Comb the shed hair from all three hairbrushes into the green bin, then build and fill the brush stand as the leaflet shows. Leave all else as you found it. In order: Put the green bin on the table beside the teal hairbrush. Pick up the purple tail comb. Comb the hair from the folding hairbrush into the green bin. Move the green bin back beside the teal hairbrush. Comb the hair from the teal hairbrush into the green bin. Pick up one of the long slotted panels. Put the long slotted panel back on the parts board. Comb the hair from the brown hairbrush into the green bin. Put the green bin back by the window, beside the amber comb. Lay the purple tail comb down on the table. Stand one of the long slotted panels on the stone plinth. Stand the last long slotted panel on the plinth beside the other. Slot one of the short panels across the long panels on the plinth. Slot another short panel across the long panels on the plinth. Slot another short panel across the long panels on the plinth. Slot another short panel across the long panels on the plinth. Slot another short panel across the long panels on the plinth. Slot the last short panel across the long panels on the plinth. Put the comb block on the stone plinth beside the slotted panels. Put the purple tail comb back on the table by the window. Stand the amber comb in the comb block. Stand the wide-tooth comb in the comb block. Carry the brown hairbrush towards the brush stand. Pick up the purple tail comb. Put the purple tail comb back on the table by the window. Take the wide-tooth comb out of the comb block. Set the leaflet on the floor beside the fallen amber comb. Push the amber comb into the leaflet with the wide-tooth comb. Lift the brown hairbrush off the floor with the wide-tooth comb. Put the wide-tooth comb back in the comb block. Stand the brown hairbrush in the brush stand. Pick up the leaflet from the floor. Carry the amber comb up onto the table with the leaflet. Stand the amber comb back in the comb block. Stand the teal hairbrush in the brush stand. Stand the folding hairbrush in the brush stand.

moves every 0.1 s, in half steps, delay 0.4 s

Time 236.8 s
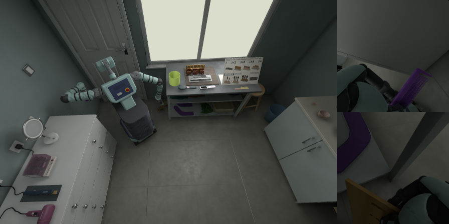C555 R460934590498586551544547423000t512533604i519545605m503546605e458814587 L235839541516597520475485596000t513469604i518459605m504458605e221770487

Rt503521491i498489496
hold
R498498499
R494498498502502501500
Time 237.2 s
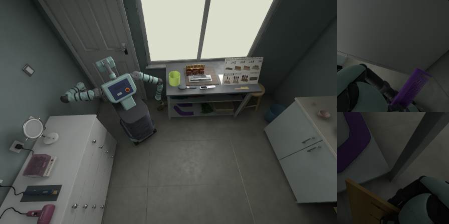C555 R460934591498586551544547424000t512533604i519545605m503546605e458814587 L235839541516597520475485596000t513469604i518459605m504458605e221770487

R487498501502506501500
R482496502499508502500
R476496503499512502500
R470496504502516501500
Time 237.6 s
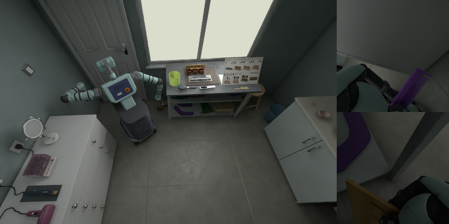C555 R459934590498586552544547423000t513533605i518545606m503546605e458814587 L235839541516597520475485596000t513469604i518459605m504458605e221770487

R464496506500518503500
R460496508500518503500
R457498509502520504500
R454496509502522504500
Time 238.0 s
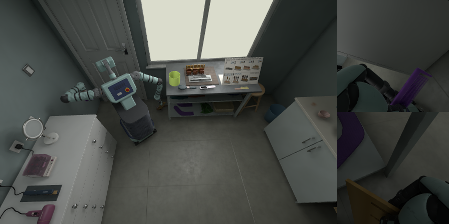C555 R455934591502586551537547420000t513533605i518545606m503546605e457815588 L235839541516597520475485596000t513469604i518459605m504458605e221770487

R456496510500522503500
R456496510500520503500
R458494512500520503500
R456494510500522503500
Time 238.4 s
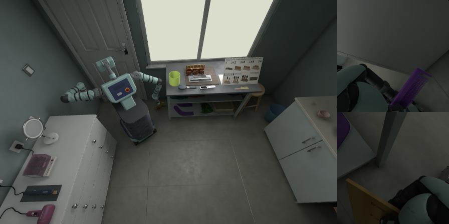C555 R446934593507586551524548416000t513533605i518545606m503546605e457816589 L235839541516597520475485596000t513469604i518459605m504458605e221770487

R456494510502520501500
R456494513503520502500
R458494514503520502500
R456494513500520503500
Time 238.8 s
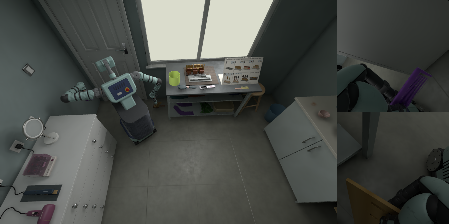C555 R437933595514586549509548413000t513533605i518545606m503546605e455818591 L235839541516597520475485596000t513469604i518459605m504458605e221770487

R456494513500520503500e488518496
R456492513502520501500
R458492514502520501500
R458492514502520501500
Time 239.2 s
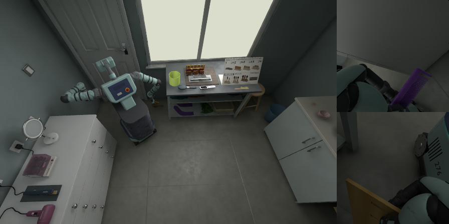C555 R427932598521585548495549413000t513533605i518545606m503546605e453821591 L235839541516597520475485596000t513469604i518459605m504458605e221770487

R456490513502518501500
R458490512502518501500
R458492512502520501500
R458490512502520501500
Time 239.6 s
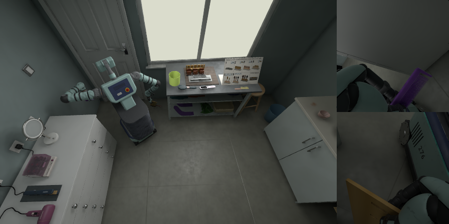C555 R418931601527586544481550415000t513533605i518545606m503546605e451825590 L235839541516597520475485596000t513469604i518459605m504458605e221770487

R458490512502518501500
R458490512500518500500
R456490510500520500500
R457488509500520500500
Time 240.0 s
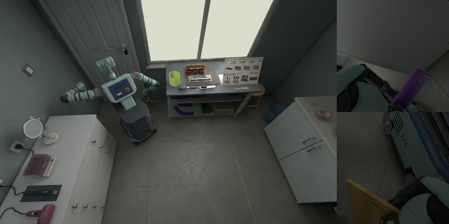C555 R408930604533586540469550419000t513533605i518545606m503546605e448829591 L235839541516597520475485596000t513469604i518459605m504458605e221770487

R457488509501520498500
R457488506502520501500e475524494
R457488506502518501500e476524493
R456486503500520500500
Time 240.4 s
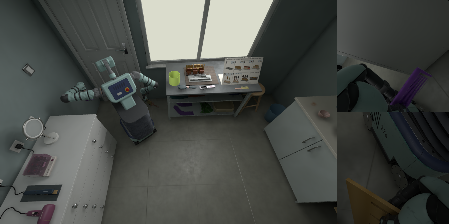C555 R399928606538586535457550425000t513533605i518545606m503546605e443833591 L234839541516597520475485596000t513469604i518459605m504458605e221770487

R457486502500520500500
R457486502502520501500
R458488500500520500500
R463488501501518498500
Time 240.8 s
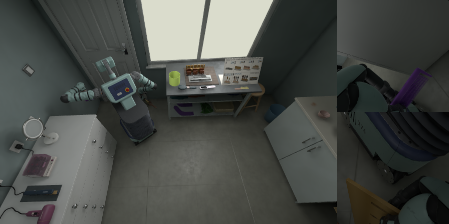C555 R389926608543586529446550432000t513533605i518545606m503546605e439837590 L234839541516597520475485596000t513469604i518459605m504458605e221770487

R468488500501514498500
R474490499500512500500
R481492499502510501500
R488494499502506501500
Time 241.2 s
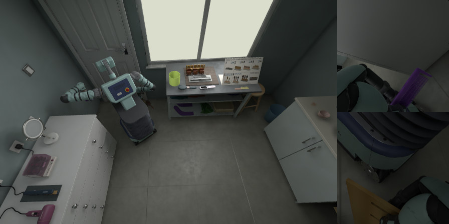C555 R380924608547586522437550441000t513533605i518545606m503546605e433842590 L234839541516597520475485596000t513469604i518459605m504458605e221770487

R494496498
R498496499 Lt500488496
hold
hold
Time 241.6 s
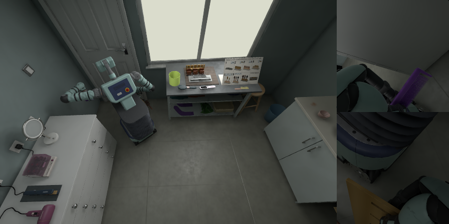C555 R375922607549585518432550447000t513533605i518545606m503546605e430844589 L234839541516597520475485596000t513469604i518459605m504458605e221770487

Rt502521490i499488495m501494497
hold
hold
hold
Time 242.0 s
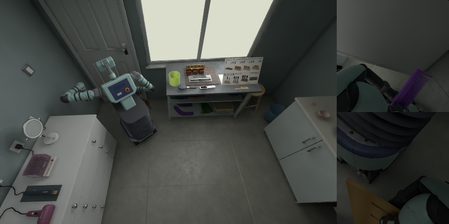C555 R374922607549586518432550447000t513533605i518545606m503546605e429844589 L234839541516597520475485596000t513469604i518459605m504458605e221770487

R502506501498502499500
R502516504497502500500
R501522506
R501526506498500503500
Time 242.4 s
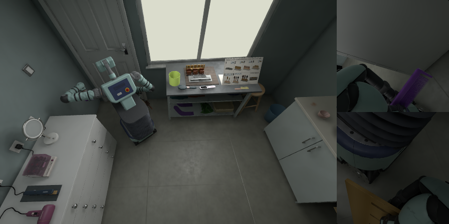C555 R374922607549586518432550447000t512533604i518545606m503546605e430844589 L234839541516597520475485596000t513469604i518459605m504458605e221770487

R503528507496500502500
R504528508496500502500
R505526506497500505500
R505522506497502505500
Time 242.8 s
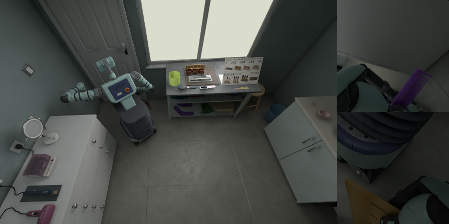C555 R375926608549586516431549447000t512533604i518545606m503546605e428845590 L234839541516597520475485596000t513469604i518459605m504458605e221770487

R507516507497502505500
R508512506495500507500
R508510506494500508500
R510510507494500508500
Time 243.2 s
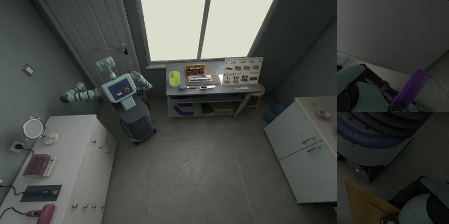C555 R375933610546588512429545445000t512533604i518545605m503546605e426846592 L234839541516597520475485596000t513469604i518459605m504458605e221770487

R511508508494500508500
R511506508494502508500
R513502509494502508500
R515498510493500510500
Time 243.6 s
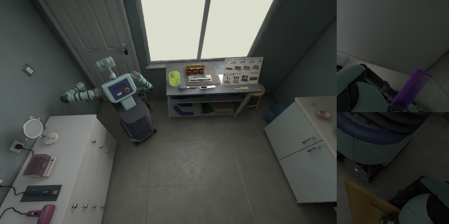C555 R377937611542590508427539444000t512533604i518545605m503546605e425846593 L234839541516597520475485596000t513469604i518459605m504458605e221770487

R516496512493500510500
R516496512493502510500
R516496512492500511500
R516494512492500511500
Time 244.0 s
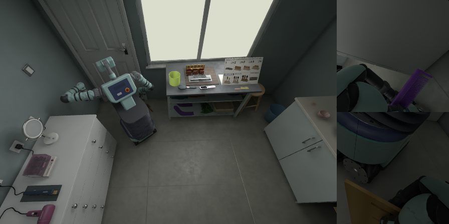C555 R379938613536593504424531443000t512533604i518545605m503546605e426845595 L234839541516597520475485596000t513469604i518459605m504458605e221770487

R516496512493500510500
R515496510494502508500
R509498509495502507500 Lt502487495m500503498
R505500503
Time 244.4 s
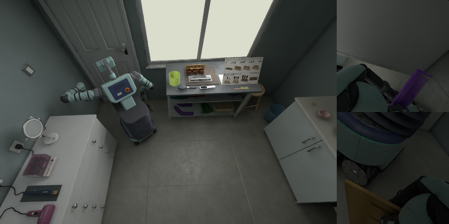C555 R383938615528596498422521441000t512533604i518545605m503546605e428844597 L234839541516597520475485596000t513469604i518459605m504458605e221770487

R502502501
hold
R501500498
R501500498
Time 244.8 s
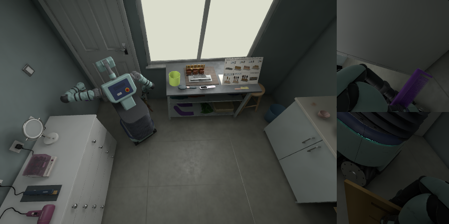C555 R385938617522597493420514441000t512533604i518545605m503546605e429843598 L234839541516597520475485596000t513469604i518459605m503458605e221770487

R500500500
hold
hold
hold
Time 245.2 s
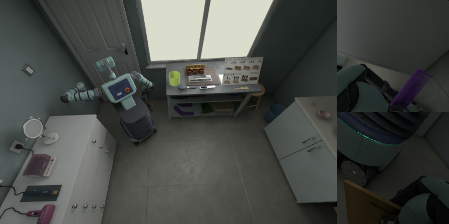C555 R385939617522597493420514441000t512534604i518545606m503547605e428843598 L234839541516597520475485596000t513469604i518459605m503458605e221770487

hold
R500498500
R500500500
R498502499
R493502495503500500500
R490500493505500496500
R490500490505498493500
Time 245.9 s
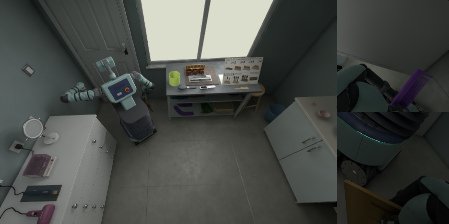C555 R385940617522597494420515441000t512534604i518545606m503547605e428844598 L234839541516597520475485596000t513469604i518459605m503458605e221770487

R486500488506498492500
R486500488506500492500t504521491m501494498
R486500488507500493500
R486500488507500493500
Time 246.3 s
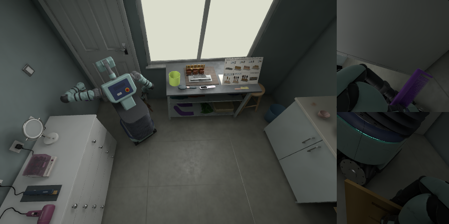C555 R384940617524597495420516442000t512534604i518545606m503547605e427844598 L234839541516597520475485596000t513469604i518459605m503458605e221770487

R486502488505500493500
R486502488505500493500
R486500488506500492500
R486502488506500492500
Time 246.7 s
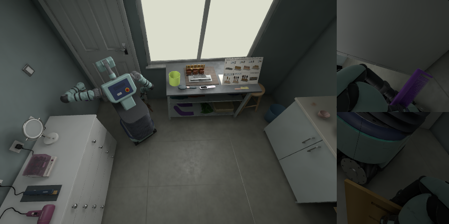C555 R381941614529596500422524442000t513534604i518545606m504547606e426845597 L234839541516597520475485596000t513469604i518459605m503458605e221770487

R486502488507498493500
R486502488509498491500
R486502488507500490500
R485502490506500492500
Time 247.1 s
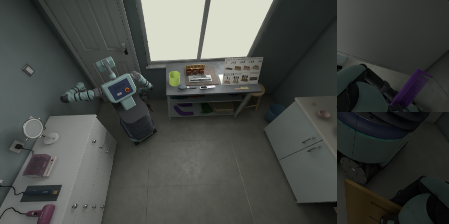C555 R378942612535594503424530443000t513534604i518545606m504547606e424846595 L234839541516597520475485596000t513469604i518459605m503458605e221770487

R485500490507500493500e480510486
R488498489507500493500
R491494489507498490500
R493492490507498490500
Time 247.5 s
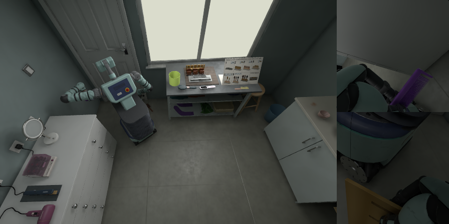C555 R375943609541591508426538444000t513534604i518545606m504547606e422848593 L234839541516597520475485596000t513469604i518459605m503458605e221770487

R493488493509498491500
R496478495507498493500
R498468496505500493500
R500458497503500495500
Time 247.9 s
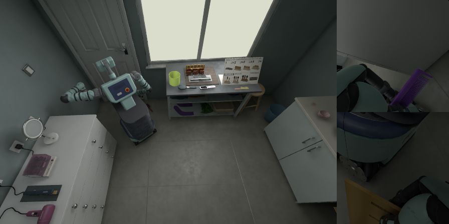C555 R373943607546588513429546446000t513533604i518545606m504547606e419850591 L234839541516597520475485596000t513469604i518459605m503458605e221770487

R503450500504500498500
R506446499502500497500
R503448500502500497500
R503456500
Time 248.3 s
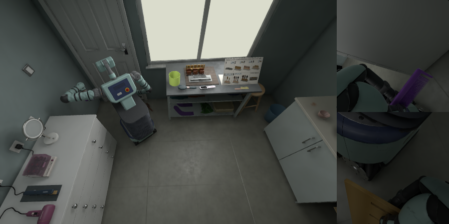C555 R372939606551584518432552448000t513533605i518545606m504547606e419850589 L234839541516597520475485596000t513469604i518459605m503458605e221770487

R503464500501500498500
hold
R500492500
hold
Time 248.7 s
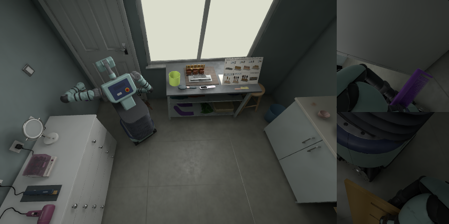C555 R372928606552583520433554449000t513533605i518545606m504547606e424848587 L234839541516597520475485596000t513469604i518459605m503458605e221770487

hold
hold
R500494500 L501492498
R499486502e497490505 L501484498e500496500
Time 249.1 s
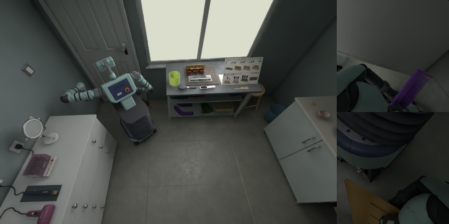C555 R372923606553583520434555449000t513533605i518545606m504547606e426847587 L234839541516597520475485596000t513469604i518459605m503458605e221770487

R499478502e497478508 L503476500502500501500e500492500
R499472502502500501500e496470509 L503472500e503488500
R500468500e496464509 L501468498e503484500
R500462500e494456508 L501460498e504476501
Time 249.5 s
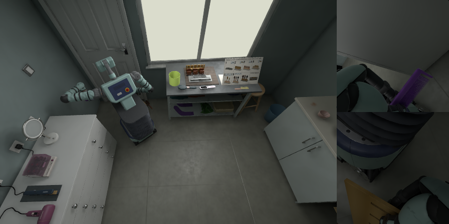C555 R372923606553583520434555449000t513533605i518545606m504547606e426847587 L234839541516597520475485596000t513469604i518459605m503458605e221769487

R502456501e495450507 L501454498e506472499
R502450501e495448507 L501450498502500501500e507468500
R500446500e498448506 L503446500e507462500
R500450500e497450505 L503448500e506464502
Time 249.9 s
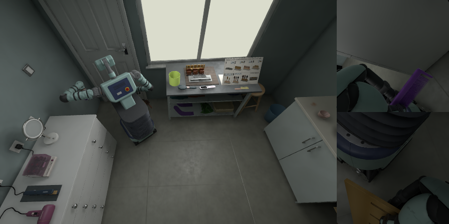C555 R372917607552583521433555449000t513533605i518545606m504547606e426840588 L234833541515597520475484596000t513469604i518459605m503458605e222765486

R500456500e493452503 L501456498e508468503
R500458500503500500500e493452500 L501460498e508470503
R501458498e493452500 L501458498e508468503
R501458498500500500500e493452500 L501458498e508466503
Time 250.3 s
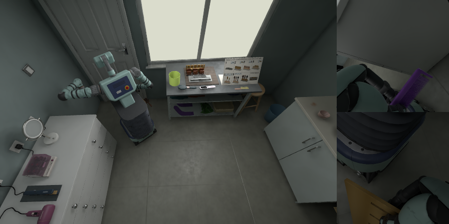C555 R372907607552583521433555450000t513533605i518545606m504547606e426829590 L235822541515597521475483595000t513469604i518459605m503458605e224757485

R500456500e492452501 L503456500e508464503
R500458500e490452500 L503458500e509466504
R500458500e491452499 L501458498e509464504
R501458498e491452499 L501458498e509464504
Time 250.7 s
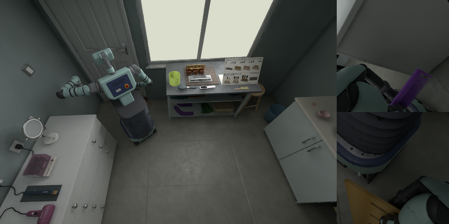C555 R372898607552582522433556450000t513533605i518545606m504547606e425818590 L234813541515597521475483595000t513469604i518459605m503458605e226749485

R501456498e494452498 L502456501e509462504
R501456498e494452498 L503456500e509464504
R501456498e494452498 L501456498e509462504
R501456498e491452499 L501456498e509462504
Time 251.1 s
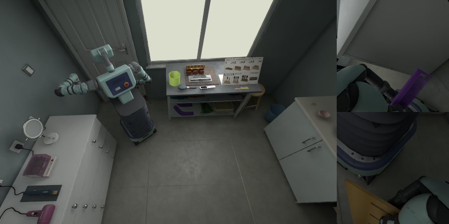C555 R371889607552583521433555450000t513533605i518545606m504547606e424807589 L234804541515597521475483595000t513469604i518459605m503458605e228740485

R501458498e491452499 L503458500e509464504
R501456498e492454497 L501456498e509462504
R500456500e492454497 L501456498e509460504
R503458500e491454499 L503458500e508462506
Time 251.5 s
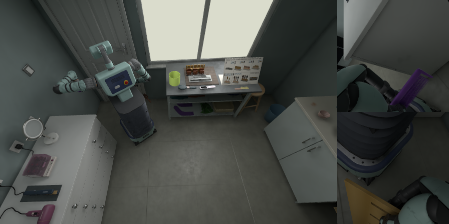C555 R372880607552583521433555450000t513533605i518545606m504547606e423797589 L234795541515597521475483595000t513469604i518459605m503458605e230731485

R503454500e494454498 L503456500e508462506
R501456498e492454497 L501456498e509462504
R501456498e491454499 L503456500e508460506
R500456500e491454499 L501456498e508460506
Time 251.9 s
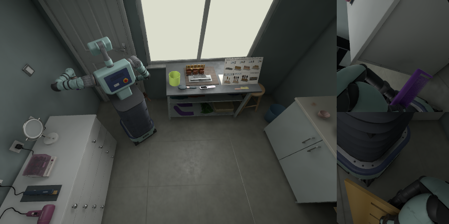C555 R372871607552583521433555450000t513533605i518545606m504547606e422786588 L234786541515597521475483595000t513469604i518459605m503458605e232723485

R501456498e492456497 L501456498e508462506
R501458498498500499500e492456497 L503458500e508464506
R501458498e493456500 L503458500499500502500e508462506
R503456500e496456499 L501458498e508460506
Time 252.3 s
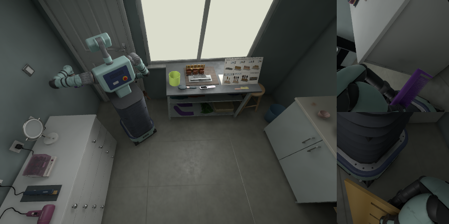C555 R372861607552583521433555450000t513533605i518545606m504547606e421776587 L234777541515597521475483595000t513469604i518459605m503458605e234714486

R503456500e495456497 L501456498500500500500e507460505
R501458498e495456497 L503456500e507462505
R501458498e494458498 L503460500e507464505
R501460498e494458498 L501462498e507464505
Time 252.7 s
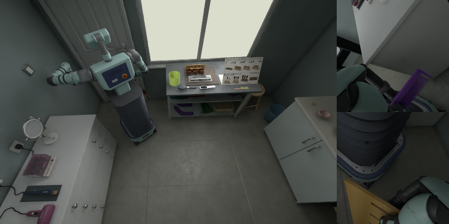C555 R372853607552583521434555449000t513533605i518545606m504547606e419766587 L234768541515597520475484596000t513469604i518459605m503458605e236705486

R501460498e494458498 L501460498e507462505
R501458498e494458498 L501458498500500500500e507462505
R501458498e494456498 L503458500e507462505
R501458498e494456498 L503458500e507462505
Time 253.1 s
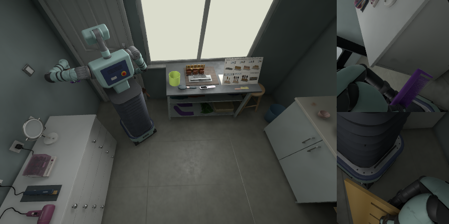C555 R372844607553583521434555449000t513533605i518545606m504547606e419756586 L234760541515597520475484596000t513469604i518459605m503458605e237696487

R503456500e494456498 L501456498e505460503
R504458498e492456497 L501458498e505462503
R502464497e487456498 L503464500e505464506
R501472498e486462500 L503472500e505470506
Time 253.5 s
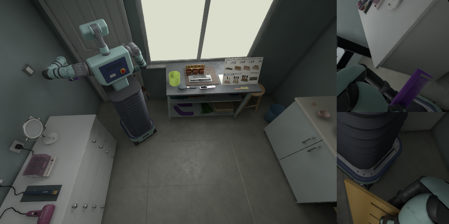C555 R372835607553583521434555449000t513533605i518545606m504547606e418747586 L234751541515597520475484596000t513469604i518459605m503458605e239688487

R500478500e490474500 L501478498e502480504
R501484498e496486499 L501484498e500488503
hold
L504494498500500500500
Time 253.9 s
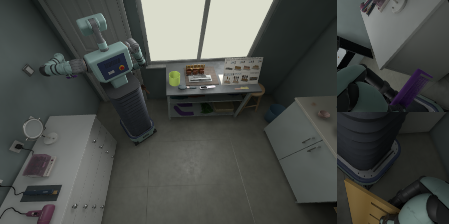C555 R372827606553582521434555449000t513533605i518545606m504547606e417737585 L234743541515597520475484596000t513469604i518459605m503458605e240679488

hold
R502494501
hold
hold
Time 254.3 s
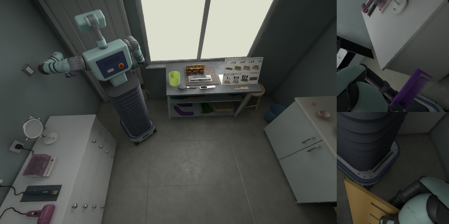C555 R372824606553583521434555449000t513533605i518545606m504547606e416733585 L234740541515597520475484596000t513469604i518459605m503458605e240676488

hold
hold
hold
hold
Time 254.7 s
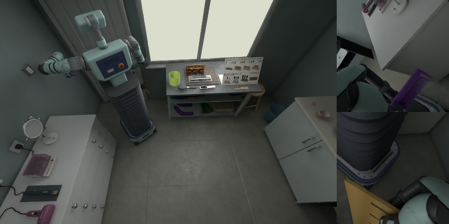C555 R372824606553583521434555449000t513533605i518545606m504547606e416733585 L234740541516597520475484596000t513469604i518459605m503458605e240676488

hold
R503488500500504500500
R504480501500508500500
R506470502501512498500
R507460505501518498500
